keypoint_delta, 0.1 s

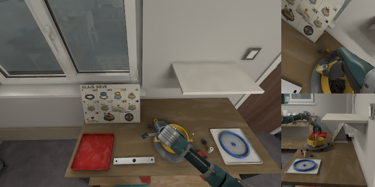R 99 685 336, 0 100 0, -4 0 100, 31, tips 15 24 125, 24 70 125, 7 70 125, -10 40 66, -21 40 59. Base. Camera 821, 0 71 71, 100 0 0

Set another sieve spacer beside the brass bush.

R500517499500500508500500491t500506500i500495500m500495500r500500500l500500499 B500500500
